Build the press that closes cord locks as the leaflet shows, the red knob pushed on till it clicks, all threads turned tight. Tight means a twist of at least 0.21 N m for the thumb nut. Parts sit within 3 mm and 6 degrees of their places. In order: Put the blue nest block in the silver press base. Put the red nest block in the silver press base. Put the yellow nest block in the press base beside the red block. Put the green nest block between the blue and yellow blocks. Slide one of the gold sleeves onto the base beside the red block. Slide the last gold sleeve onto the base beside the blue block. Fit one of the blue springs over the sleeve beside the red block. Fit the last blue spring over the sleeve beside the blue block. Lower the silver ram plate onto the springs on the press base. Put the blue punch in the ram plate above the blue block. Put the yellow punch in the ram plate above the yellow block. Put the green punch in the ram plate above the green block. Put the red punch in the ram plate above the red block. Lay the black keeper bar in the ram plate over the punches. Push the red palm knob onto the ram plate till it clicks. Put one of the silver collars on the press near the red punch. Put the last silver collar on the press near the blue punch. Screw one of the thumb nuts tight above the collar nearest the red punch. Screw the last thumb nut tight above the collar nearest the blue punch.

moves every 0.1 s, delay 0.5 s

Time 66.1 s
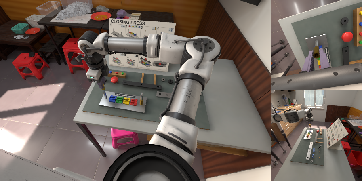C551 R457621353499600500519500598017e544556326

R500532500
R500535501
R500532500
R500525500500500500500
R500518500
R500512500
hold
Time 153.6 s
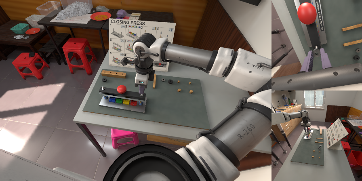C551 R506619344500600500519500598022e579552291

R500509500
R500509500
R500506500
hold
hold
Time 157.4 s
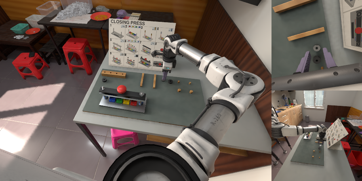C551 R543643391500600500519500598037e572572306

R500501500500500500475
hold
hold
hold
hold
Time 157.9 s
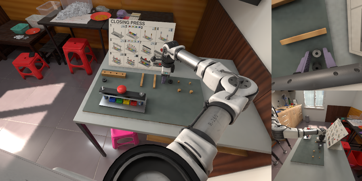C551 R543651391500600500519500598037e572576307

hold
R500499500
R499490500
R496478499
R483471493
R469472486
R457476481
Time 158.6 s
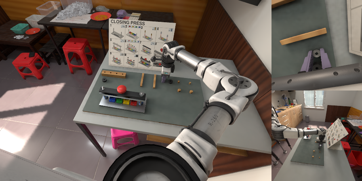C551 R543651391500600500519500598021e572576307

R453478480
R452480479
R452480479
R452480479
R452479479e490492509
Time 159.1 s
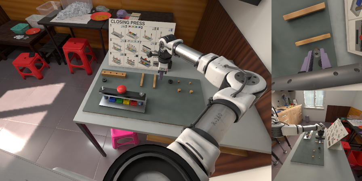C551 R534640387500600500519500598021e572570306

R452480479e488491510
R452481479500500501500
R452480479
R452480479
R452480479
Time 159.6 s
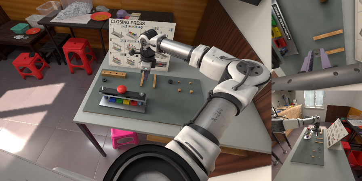C551 R510630377500600500519500598021e570562308

R451480480
R452480479
R452481479
R454486479
R458493482
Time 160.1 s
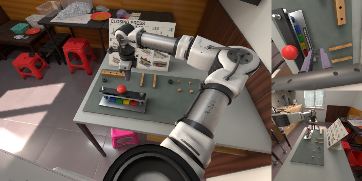C551 R486620366500600500519500598021e562557314

R472506488
R487516495
R497514499
R500506500
hold
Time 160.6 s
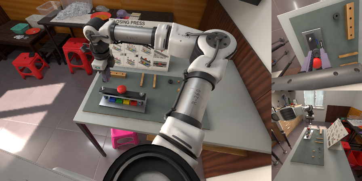C551 R463611355500600500519500598021e548550321

hold
R500508500
R500515501
R500516500
R500512500
R500509500
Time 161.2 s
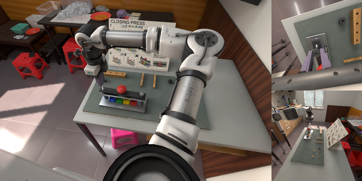C551 R457615353500600500519500598021e543551325

R500508500
R500508500
R500509500
R500509500
R500509500
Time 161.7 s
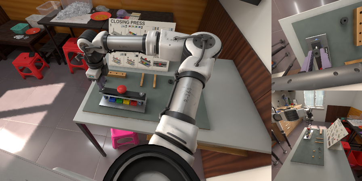C551 R457621353500600500519500598021e543554325

R500506500
hold
hold
R500500500500500500512
hold
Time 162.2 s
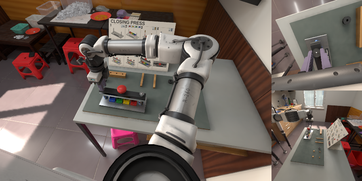C551 R457625353500600500519500598021e543556326

hold
hold
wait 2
R500498500500500500509
R500488500
R502477501500499500500
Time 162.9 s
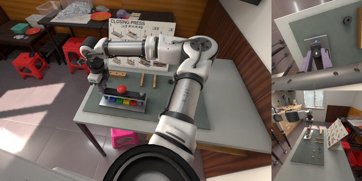C551 R457626353500600500519500598032e543557326

R510468504500496500500
R520469507500491500500
R533482511500486500500
R541497514500483500500
R546507516500482500500
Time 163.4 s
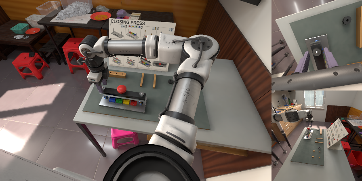C551 R457624353500600500519500598042e543556326

R546508516500481500500
R546509515500481500500
R546509515500481499500
R546509516500481499500
R546508516500480500500
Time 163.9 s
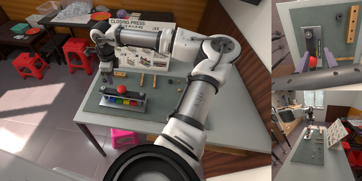C551 R471615358499600500499500600042e552553320

R546508515500480500500
R546509515500481500500
R545509516500481499500
R545509516500481499500
R545508515500481500500
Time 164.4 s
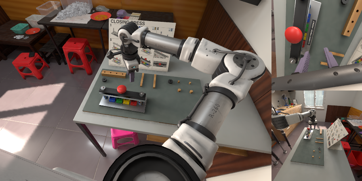C551 R494619366500600500466500594042e565558311

R546508515500481500500
R546509515500480500500
R546509516500480499500
R545509516501481499500
R545510515501481500500
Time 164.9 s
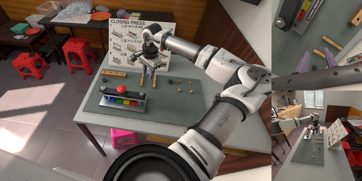C551 R517623374500600499437500578042e573563304

R542517514500482500500
R537525513500484500500
R524529509500490499500
R512526504500495499500
R502515501
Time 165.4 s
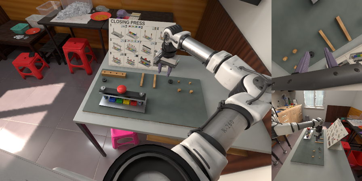C551 R540628382500600500415500553042e577568300

R500506500
hold
hold
R500511500500501500500
R500521501
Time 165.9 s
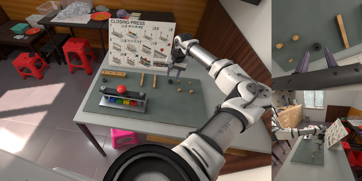C551 R553639386500600499406500535042e578574300

R499526501500501500500
R500522501500501500500
R500513500
R500505500
hold
R500500500500500500474
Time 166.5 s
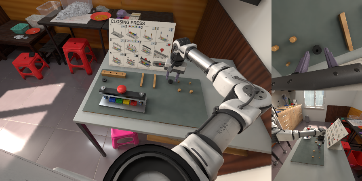C551 R553645387500600500407500536042e577577300

hold
hold
hold
hold
hold
R500498500
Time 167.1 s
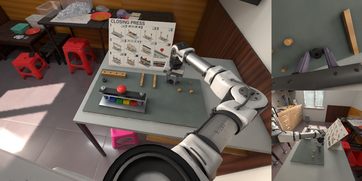C551 R553650387500600500407500537042e577580300

R500489499
R497478497500499500500
R488470489500494500500
R477468480500488500500
R470470473500483500500e510486484
R467472470500482501500e509488485
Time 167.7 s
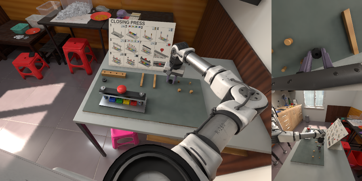C551 R553650387500600499407500537027e577580300

R466474469499481501500e507490488
R466474470499482501500e505487490
R466474470499482500500e503487493
R466475469500482500500
R466474469500481500500
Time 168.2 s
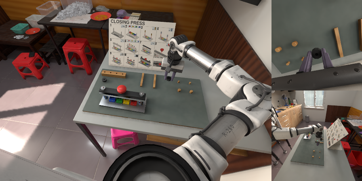C551 R546636380500600500403500523027e580573296

R466475469499481501500
R466474470499482501500
R466475470499482501500
R467479470500482500500
R470487472500483500500
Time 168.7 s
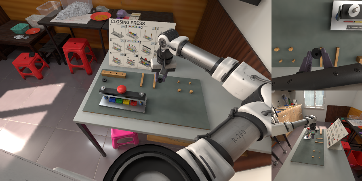C551 R529623364500600500400500492027e582567291

R479502482500489500500
R490514492499495501500
R497514498
R500507499
R500501500
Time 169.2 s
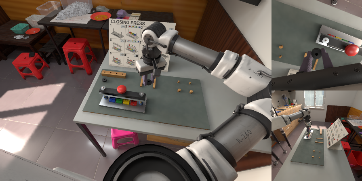C551 R512611349500600500408500460027e582560291

hold
hold
R500506502
R499512502
R498515502
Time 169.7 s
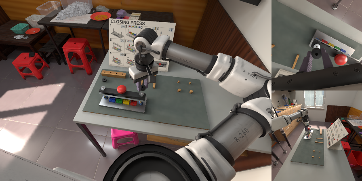C551 R506614343499600499413499451027e581562292

R499514501
R500511501
R500510501
R500509500
R500508500500503499500
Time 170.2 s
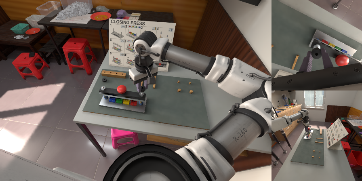C551 R506617344499600499413499451027e581563293

R500507500500521499500
R500507500500542500500
R500507500500554501500
R500507500500557500500
R500507500500557500500
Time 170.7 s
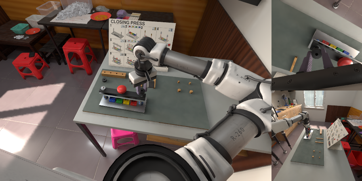C551 R506622345499600500413499451027e581566294

R500507500500557500500
R500507500500557501500
R500507500500557501500
R500507500500557501500
R500504501500557500500
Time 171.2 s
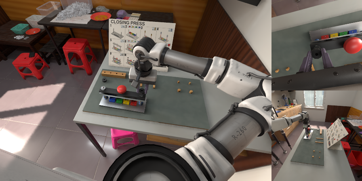C551 R506622345500600500403500524027e581563294

R500502501500557500500
R500502501500557500500
R499502501500557500500
R499502501500556500500
R499502501500556500500
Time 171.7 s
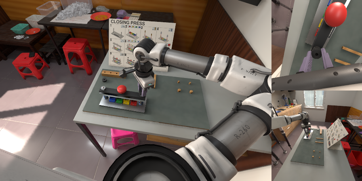C551 R506623344500600500466500594027e580558292

R499502501500557500500
R499502502500557500500e498495500
R499502502500557500500e501504501
R499502502500557500500
R499502502500557500500e498495501
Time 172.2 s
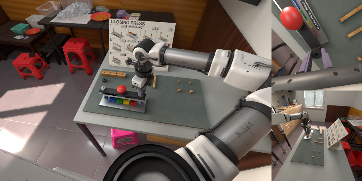C551 R506623344500600499558501581027e579551292

R499501502500556500500e500503502
R499501502500556500500
R499501502500557500500e497495501
R499501503500557500500e500503502
R500501503500557500500e501506502
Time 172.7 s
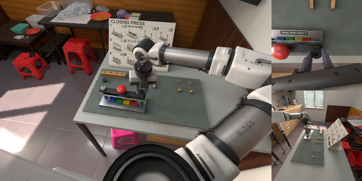C551 R506623344500600500600500497027e578548291

R500501503500557500500
R500501503500557500500
R500501503500553500500
R500501502500535500500
R500501502500515500500
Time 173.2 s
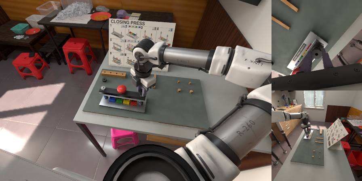C551 R506623344500600500554500416027e578548291

hold
hold
R500501502500500500510
R500501502500500500509
hold
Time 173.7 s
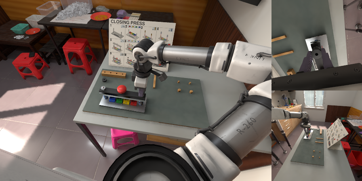C551 R506623344500600500478500402027e576543291

hold
R500499500500496500500
R500499500500477500500
R500500500500456500500e506515501
R500501500500444500500
R500500500500442500500
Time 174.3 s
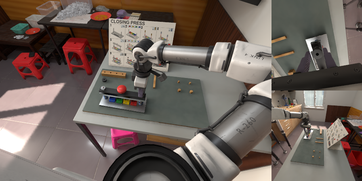C551 R506623344500600500478500403037e576543291

R500500500500441500500
R500500500500441500500
R500500500500441500500e504517502
R500500500500441500500
R500500500500441500500
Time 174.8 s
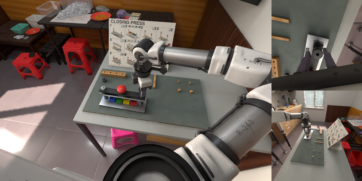C551 R506623344500600500536500407036e577548291

R500500500500441500500
R500500500500441500500
R500500500500441500500
R500500500500441500500
R500500500500440500500
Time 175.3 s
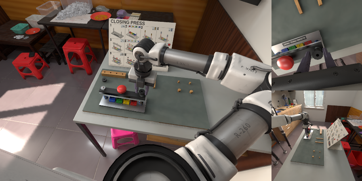C551 R506623344500600500598500482036e580556292

R500500500500440500500
R500501500500441500500e502513501
R500501499500441500500
R500500500500441500500
R500500500500441500500
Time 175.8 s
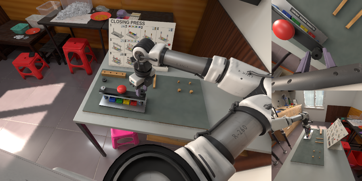C551 R506623344500600499566500575036e580561293

R500500500500441500500
R500500500500441500500
R500500500500441500500e500510501
R500500500500441500500
R500500500500441500500
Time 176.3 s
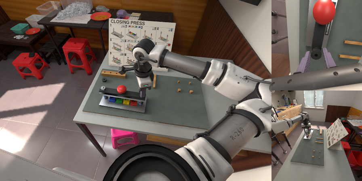C551 R506623344500600500470500595036e581566294

R501500500500441500500
R500500500500440500500
R500500500500440500500
R500500500500445500500
R500501500500464500500
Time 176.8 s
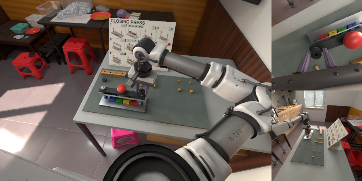C551 R506622344500600500403500524036e581570294

R500500500500485500500
hold
R500500500500500500484
hold
hold
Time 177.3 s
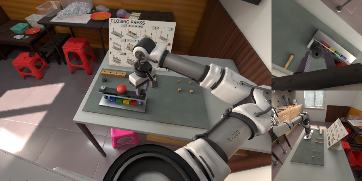C551 R506622344499600500426500432036e581573294

hold
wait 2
R501500500500504500500
R501500500500523499500
R501500500500544499500e499496501
R501500500500557500500
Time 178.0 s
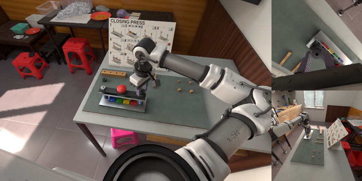C551 R506622344499600500431499428029e581573294

R500500500500560500500
R500500500500560500500
R500500500500560500500
R500500500500559500500
R499500500500559500500
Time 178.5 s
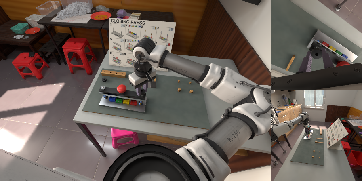C551 R506623344500600500413500451028e581573294

R499500500500560500500e500496500
R499500500500560500500
R499500501500560500500
R499500501500560500500
R498500501500560500500
